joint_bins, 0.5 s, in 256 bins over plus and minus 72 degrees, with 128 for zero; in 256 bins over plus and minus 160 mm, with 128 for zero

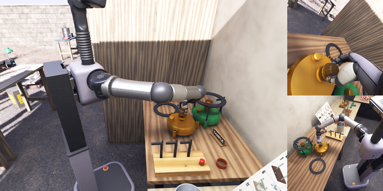R joints 102 61 59 77 140 62 95, 510 -262 142, 0 0 -100, 15 99 0, 32, tips 10 17 104, 20 61 105, 4 62 105, -8 36 47. Torso joints 815. Base. Camera -122 -831 697, 46 75 -48, 85 -53 -1

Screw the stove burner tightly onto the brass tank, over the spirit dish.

128 128 128 128 128 128 128 121 117 96 140 130 145 132 128 144 133 128 128 128 128 128 128 128
